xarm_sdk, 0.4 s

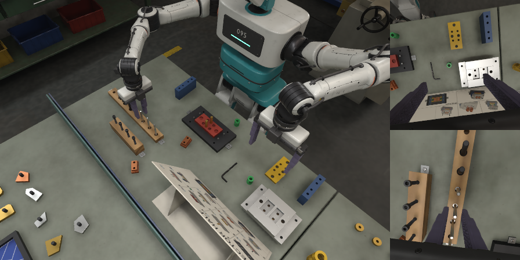R 573 -147 82, 1 0 -100, -100 0 -1, 29. L 435 393 260, 0 0 -100, 0 100 0, 128. Base. Camera 893 542 983, -39 -42 -82, -74 67 1
right.set_servo_cartesian([573.1, -147.3, 82.0, -179.6, 0.2, -90.0])
right.set_gripper_position(196)
left.set_servo_cartesian([434.8, 393.0, 260.5, -180.0, 0.0, -179.9])
left.set_gripper_position(850)
base.move(0.0, 0.0, 0.0)

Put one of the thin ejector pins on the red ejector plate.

right.set_servo_cartesian([572.8, -147.7, 84.2, -179.5, 0.3, -90.1])
right.set_gripper_position(0)
left.set_servo_cartesian([434.6, 393.1, 261.0, -180.0, 0.0, -179.9])
